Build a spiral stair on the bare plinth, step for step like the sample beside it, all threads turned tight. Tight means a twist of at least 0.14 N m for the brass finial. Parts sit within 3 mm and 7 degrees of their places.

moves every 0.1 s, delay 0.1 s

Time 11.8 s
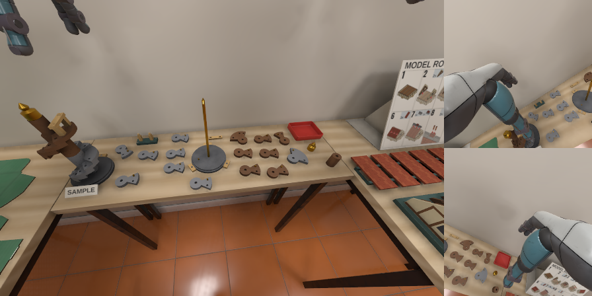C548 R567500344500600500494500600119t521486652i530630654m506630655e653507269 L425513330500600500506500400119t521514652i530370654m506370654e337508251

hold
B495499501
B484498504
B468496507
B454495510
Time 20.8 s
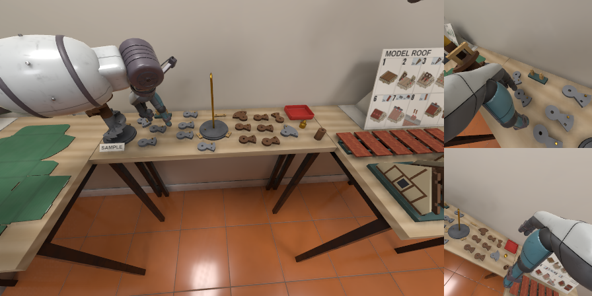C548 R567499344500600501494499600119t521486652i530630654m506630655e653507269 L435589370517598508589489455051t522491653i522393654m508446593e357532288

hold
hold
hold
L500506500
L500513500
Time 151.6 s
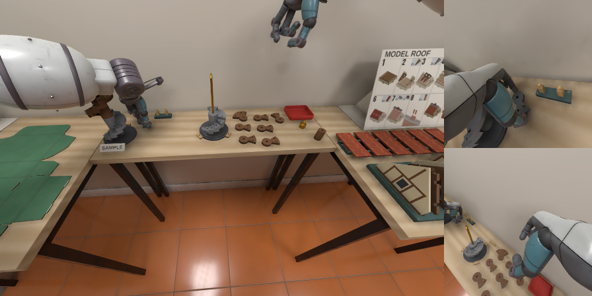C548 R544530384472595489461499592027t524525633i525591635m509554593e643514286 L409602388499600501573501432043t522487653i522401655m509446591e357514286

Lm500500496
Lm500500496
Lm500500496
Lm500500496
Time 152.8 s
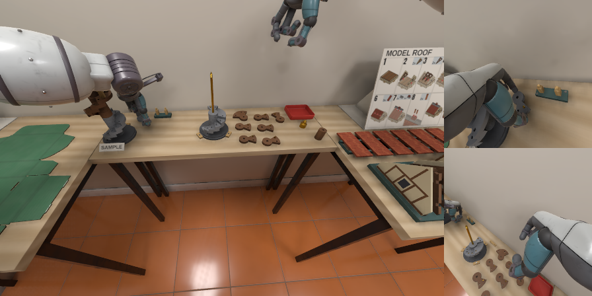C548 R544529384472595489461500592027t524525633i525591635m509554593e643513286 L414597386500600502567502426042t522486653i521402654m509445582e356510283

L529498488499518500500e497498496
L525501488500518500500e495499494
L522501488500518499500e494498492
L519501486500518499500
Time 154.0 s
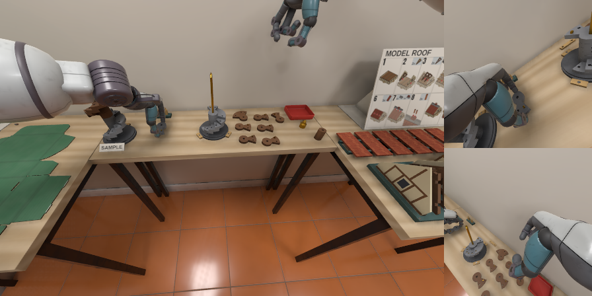C548 R544530384472595489461499592027t524525633i525591635m509554593e643514286 L436596369500600502493502400042t522486653i521402654m509445582e347511271

L502500486499518499500e486516483
L501500486499519499500
L500501486500519499500
L500500487500518499500
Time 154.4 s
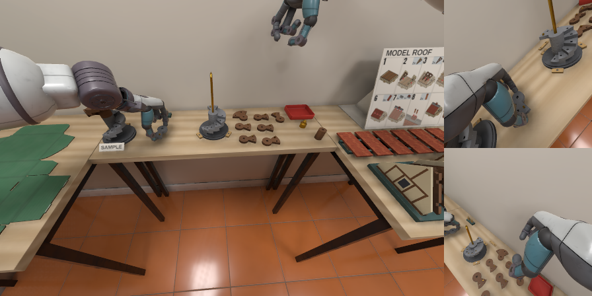C548 R544529384472595489461499592027t524525633i525591635m509554593e643513286 L437596363501600501466501406042t522486653i521402654m509445582e342516264

L501500486499518500500
L501500486499518500500
L501502487499517499500
L500507490499514499500e497502495
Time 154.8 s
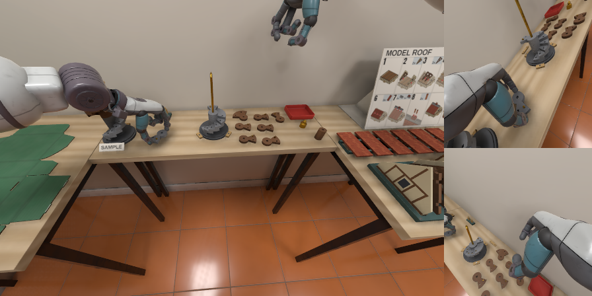C548 R544529384472595489461499592027t524525633i525591635m509554593e643513286 L438596357501600501443501418042t522486653i521402654m509445582e339517260

L500512493499510499500
L500513496499505500500
L500512498
L500506500
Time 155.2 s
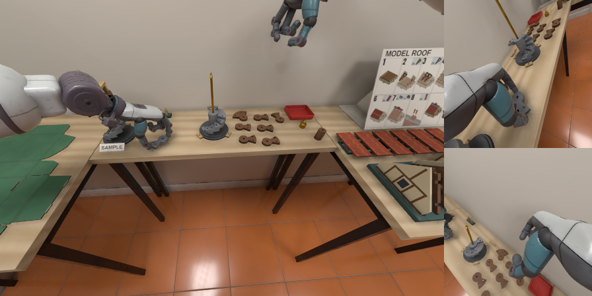C548 R544530384472595489461499592027t524525633i525591635m509554593e643514286 L438601354501600500433501426042t522486653i521402654m509445582e339519260

L500503500
hold
hold
L500502500
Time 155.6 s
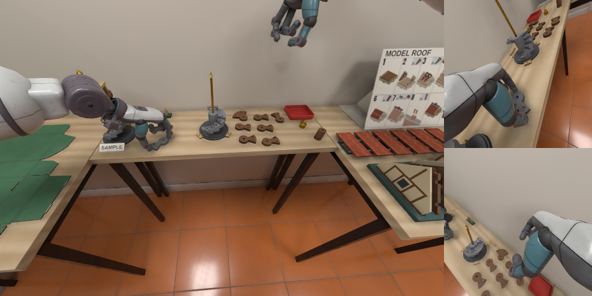C548 R544530384472595489461499592027t524525633i525591635m509554593e643514286 L438601355501600500433501426042t521486653i521402654m509445581e339519261

hold
Lt500495500i500504500m500500499
L500501500t500498500i500501500
Lt500501500i500499500m500500501
Lm500500501
Lt500501500i500499500
Lt500501500i500499500
L500500500t500504500i500497500
Lt500506500i500492500m500500503
Lt500506500i500492500m500501507
Lt500501500i500496500m500500507
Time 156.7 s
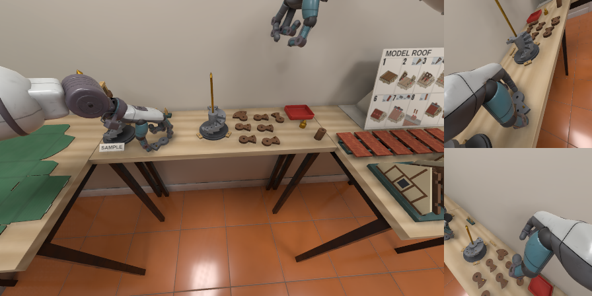C548 R544530384472595489461499592027t524525633i525591635m509554593e643514286 L438601354501600500433501426051t521492653i521395654m509445584e339519260

R495502496 L500494500t500498500m500500506
R488505491500499500500 L500486500i500501500m500500504
R477509483500498500500 L502473505500501499500m500500503e501490499
R467514476500497500500 L504462510499503498500e504485503
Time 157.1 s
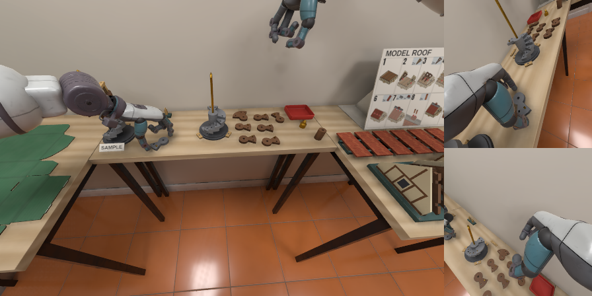C548 R540531382472595488460499592027t524525633i525591635m509554593e643514286 L438598354501600500433501426051t521491653i521393654m509446591e339517260

R460517471500497500500 L507454516498503498500
R458518469500497501500e496501505 L507453519498503498500
R457519469500496501500e495499506 L508453519497504498500
R457519469500496500500e491498510 L508452519497504498500
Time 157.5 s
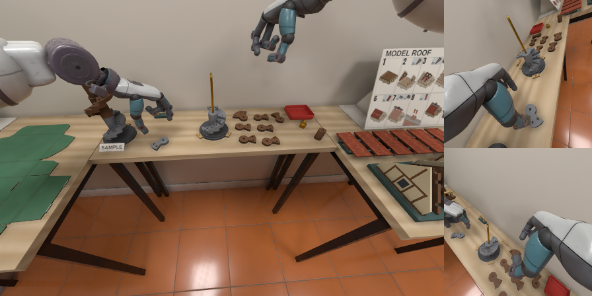C548 R523538369473595488456499590027t524525633i525591635m509554593e641514289 L441579361504600498430501429051t521491653i521393654m509446592e343511264

R457519471500496500500e489501513 L508452519497503498500
R456520473500496501500e487502515 L507452520498503498500
R456524477500495501500e483502518 L507453520498504498500
R455526481500495500500e477503523 L508452520498504498500
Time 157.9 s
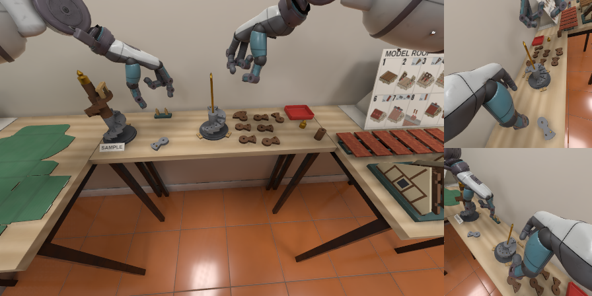C548 R505547357474595486451499587027t524525633i525591635m509554593e635514295 L444558369507600494426501433051t521491653i521393654m509446592e349505271

R455530487500495500500e474505525 L508454519497503499500
R455532492500494501500e472508526 L508456518497503499500
R456534498500494501500e471512526 L506464515498503498500
R457535503500494501500e467516527 L505470513
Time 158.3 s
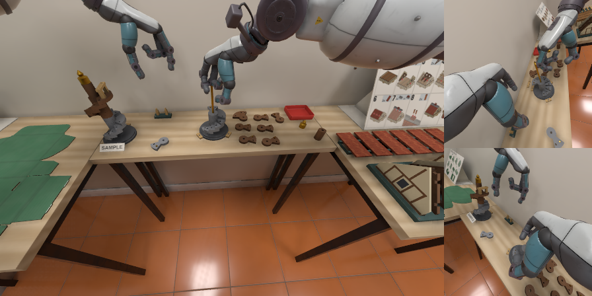C548 R486560353475595484443499582027t524525633i525591635m509554593e623517307 L448539376509599489422500437051t521491653i521393654m509446592e356499278

R457536505500493501500e465516526 L502480508499501499500
R457536506501493501500 L502487505
R458536506501493501500 L501494503
R458537506501494501500 L501498501
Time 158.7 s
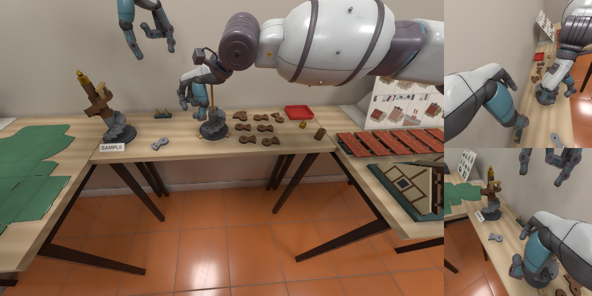C548 R468575355476595481435499576027t524525633i525591635m509554593e608525318 L449531380510599488421500438051t521491653i521393654m509446592e359497281

R458536507501494501500 L500499501
R459535507501494501500e463518517
R464531506501495500500 L500500500500501500500
R471525506501496500500
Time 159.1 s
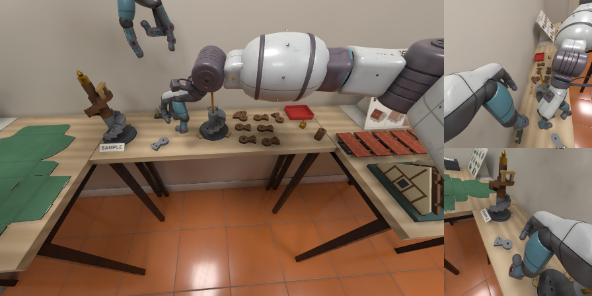C548 R450590357478595479429499570027t524525633i525591635m509554593e592532325 L449531380510599488421500438051t521491653i521393654m509446592e360496281

R480518504501497501500 L500499500500500500500
R488511503501498501500
R494506502
R497503501
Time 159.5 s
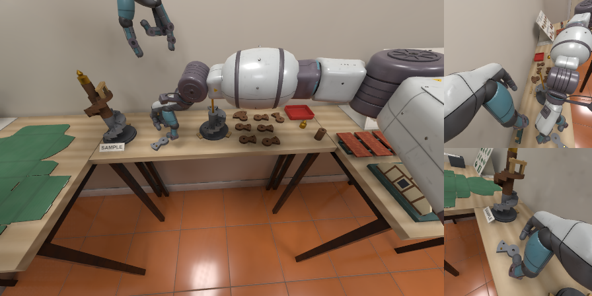C548 R442596358478595479426498567027t524525633i525591635m509554593e585536327 L449530380510599488421500439051t521491653i521393654m509446592e360496281

hold
hold
hold
R498506498
R496512496
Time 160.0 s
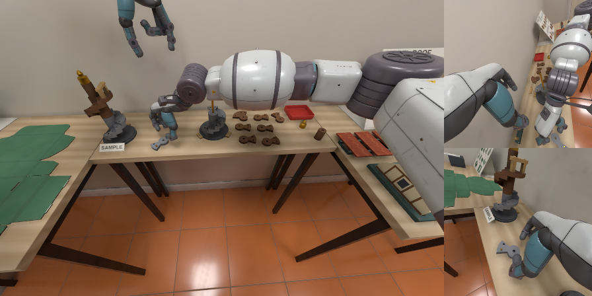C548 R442597359478595479426497567027t524525633i525591635m509554593e585537327 L449530380510599488421500439051t521491653i521393654m509446592e360496281

R495518496
R496519497
R498517498
R500511499
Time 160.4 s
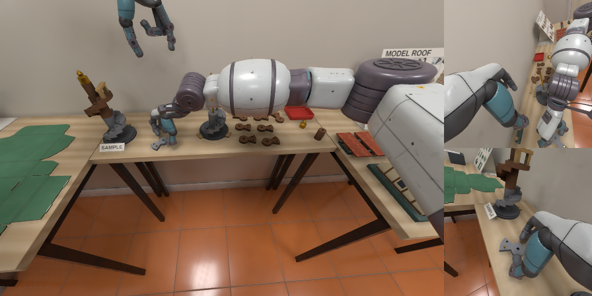C548 R440604357478595479426498567027t524525633i525591635m509554593e583541328 L449530380510599488421500439051t521491653i521393654m509446592e360496281

R500505500
R500503500
hold
hold
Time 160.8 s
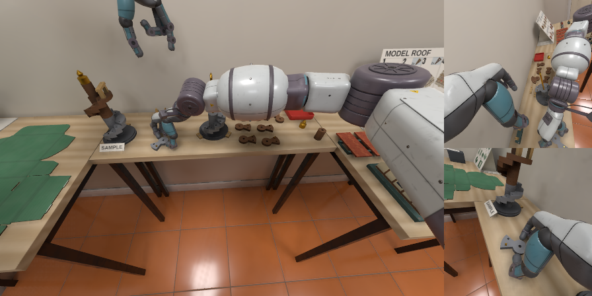C548 R440606357478595479426498567026t524526633i525591635m509554593e583542328 L449530380510599488421500439051t521491653i521393654m509446592e360496281

R500502500t500501501i500498500
Rt500505501i501495500
Rt500508500i501492500
Rt500510500i501495500
R499502500i500495500
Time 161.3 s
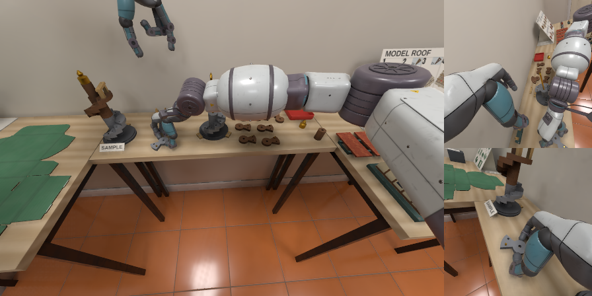C548 R440606357478595479426498567018t525531633i525585635m509554593e583542328 L449530380510599488421500439051t521491653i521393654m509446592e359496281

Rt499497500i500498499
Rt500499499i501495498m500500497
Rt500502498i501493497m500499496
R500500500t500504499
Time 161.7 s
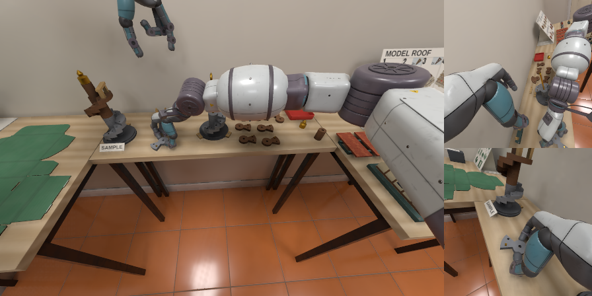C548 R440606357478595479426498567018t525530632i526583635m509554590e583542328 L449530380510599488421500439051t521491653i521393654m509446592e360496281

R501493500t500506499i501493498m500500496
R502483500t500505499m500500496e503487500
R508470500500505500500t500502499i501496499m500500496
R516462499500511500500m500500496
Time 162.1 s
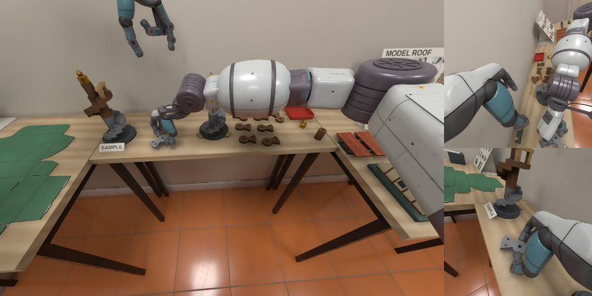C548 R441599357478595480428498569016t525531633i526582635m509553585e585537327 L449530380510599488421500439051t521491653i521393654m509446592e360496281

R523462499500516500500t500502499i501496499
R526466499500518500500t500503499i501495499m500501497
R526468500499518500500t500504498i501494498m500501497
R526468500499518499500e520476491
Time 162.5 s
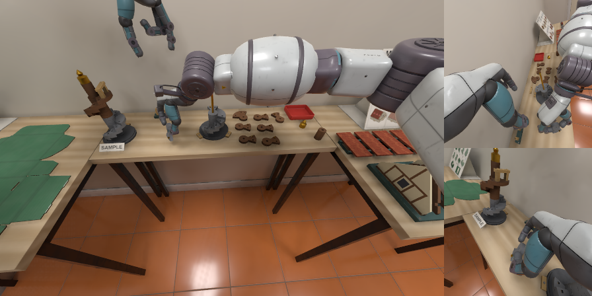C548 R451584357473595486447498585016t525532633i526583636m509554581e595529324 L449530380510599488421500439051t521491653i521393654m509446592e359496281

R526468500500518499500t500505498i501493497m500501498
R527468499500519499500t500506498i501492497
R527469499499519499500m500501499
R527468500499518499500
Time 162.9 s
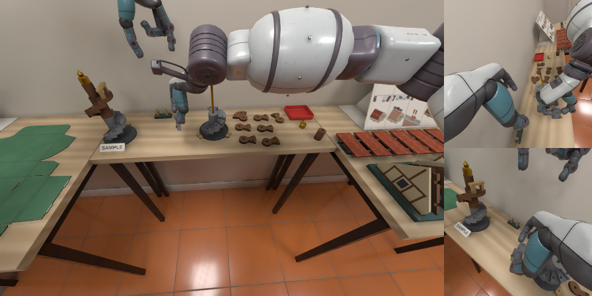C548 R463571357470595493472498596017t525532634i526582636m509555579e602521320 L449531380510599488421500439051t521491653i521393654m509446592e359497281

R526469500500518499500
R526468499500518499500e508475491
R526468499499519499500e507473491
R526468499499519499500
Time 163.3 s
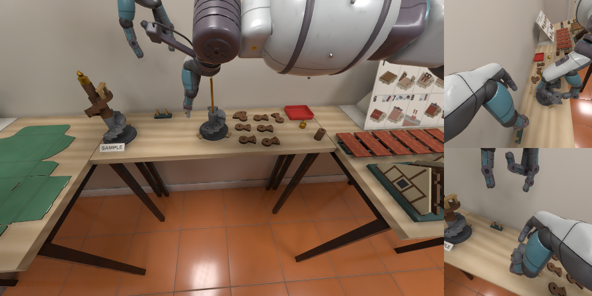C548 R474558357469595501498499600017t525532634i526582636m509556579e606511316 L449531380510599488421500439051t521491653i521393654m509446592e360497281

R525470501500519498500
R523471502500518498500
R520475503499518499500 L500501500
R518478505499519499500
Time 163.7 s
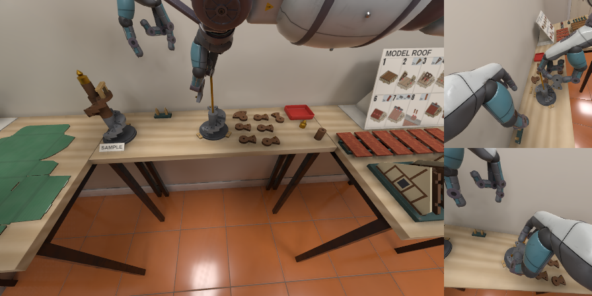C548 R484546357470595509525499597017t525532634i526582636m509556579e608503313 L449530380510599488421500439051t521491653i521393654m509446592e360496281

R514482507499519499500
R511486509499518498500e487482501
R508490511500518498500e482483503
R506493512500519499500e480487505
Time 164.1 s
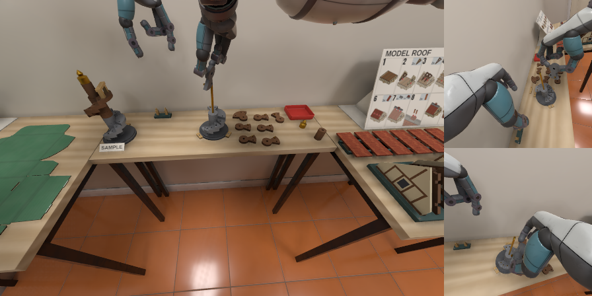C548 R489539361474595516550500587017t525532634i526582636m509556579e603496313 L449531380510599488421500439051t521491653i521393654m509446592e359497281

R503496514500519499500
R500499516499519499500
R498503517499518499500
R496505517500517499500
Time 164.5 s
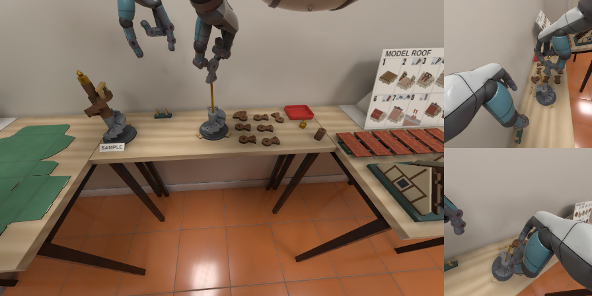C548 R490538368479595521572501570017t525532634i526582636m509556579e594494316 L449531380510599488421500439051t521491653i521393654m509446592e360497281

R496507515500515499500e475489505
R497509512500512499500e479482500
R498508507500508500500e486489500
R499508504500504500500
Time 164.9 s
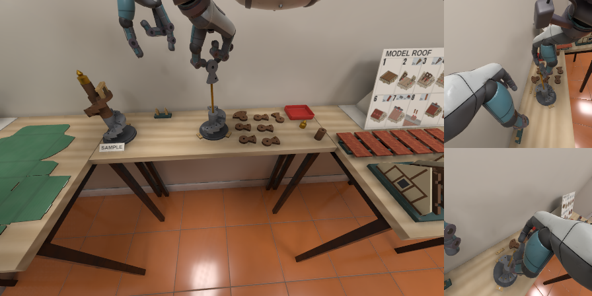C548 R489542373483596524583500556017t525532634i526582636m509556579e586490318 L449531380510599488421500439051t521491653i521393654m509446592e360496281

R500506502t500505498i500493498
R500504501t500503498i500495498
Rt500502498i500496498m500500501
hold
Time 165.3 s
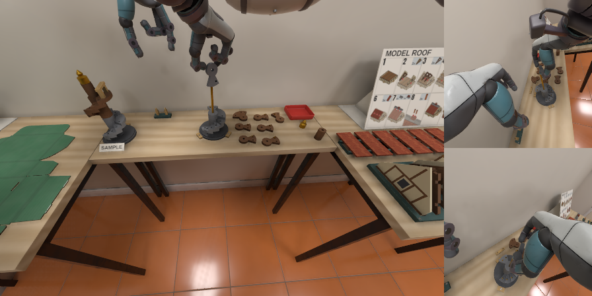C548 R489543374484596524584500555017t525532634i526583636m509556579e585490318 L449530380510599488421500439051t521491653i521393654m509446592e359496281

Rm500500502
Rt500502499
R501500500 L499500500
R502500497 L493497499
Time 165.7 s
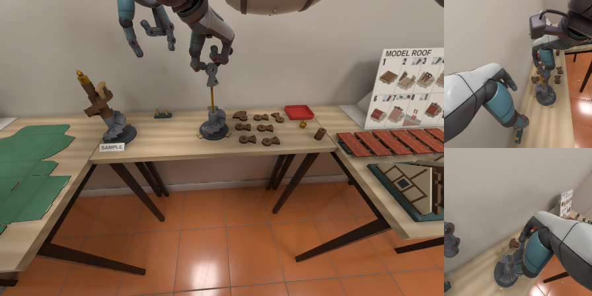C548 R489543374484596524584500555017t525532634i526583635m509556581e585490318 L449530380510599488421500439051t521491653i521393654m509446592e359497281

R504499493 L485494499
R502498488 L476490498e491509494
R497498485500499500500 L470489498e490512494
R488500484500497500500 L468489498e490508491
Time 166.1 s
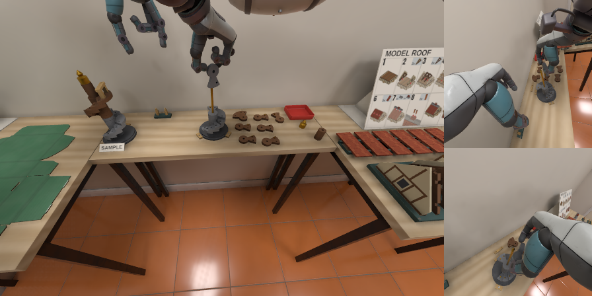C548 R490543369483595525583500555017t525532634i526583635m509556581e586490318 L440527379510599488421501439051t521491653i521393654m509446592e356500279

R480502486500495500500 L470490498e493503493
R475503488500495500500 L478491499e495499493
R474505491500495500500 L486495500
R474508494499495500500 L493497500
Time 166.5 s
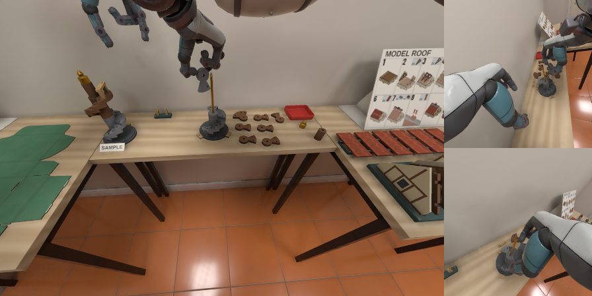C548 R480545364482595524579500561017t525532634i526583635m509556581e580489320 L430523379510599488421501439051t521491653i521393654m509446592e354500276

R474510497499494500500 L496499500
R473511501500494500500
R472512504500494500500
R473513506500495500500
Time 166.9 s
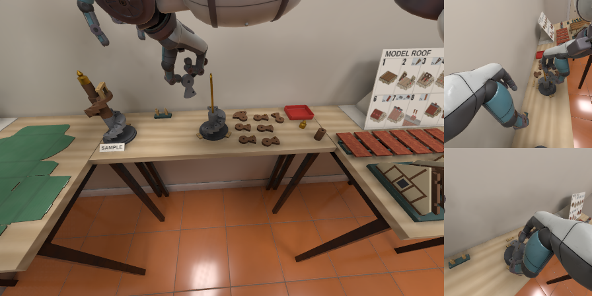C548 R468549364480596521574500567017t525532634i526583635m509556581e572492322 L429523379510599488421500439051t521491653i521393654m509446592e353500276

R473514507500495501500i501495498
R474515507500494501500t499503498i501494498m500500499
R474514508501494501500t499504498
R473514508501494501500t499505498i501493498m500500498
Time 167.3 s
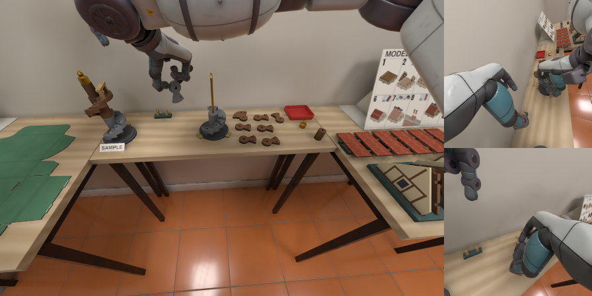C548 R457555367479596519568501573017t525532634i526583636m509556580e563496325 L429523379510599488421500439051t521491653i521393654m509446592e353500276

R473514507500495501500i501492497
R474514507500495500500t500506498
R475515507501494500500e480507503
R477517507501494501500e483506502
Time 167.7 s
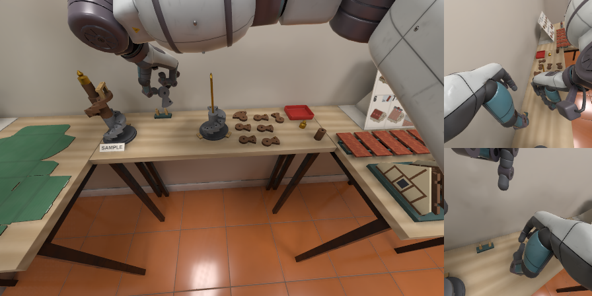C548 R446562370477596517562500578017t524532634i526582636m509556579e554499327 L429523379510599488421500439051t521491653i521393654m509446592e353500276

R479519506501495501500e485510503
R482522505500496501500
R485523505500496501500
R489526503500497501500
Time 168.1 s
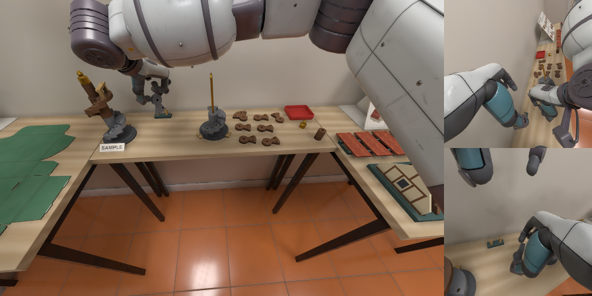C548 R438570373476596516557501582017t524532634i526582636m509556579e548504328 L429523379510599488421500439051t521491653i521393654m509446592e353500276

R493526502501497500500
R496527501t500505498i501493497
R498527500500498500500t500503498i501495498
R499526500500498501500t500502498i501496498m500500501
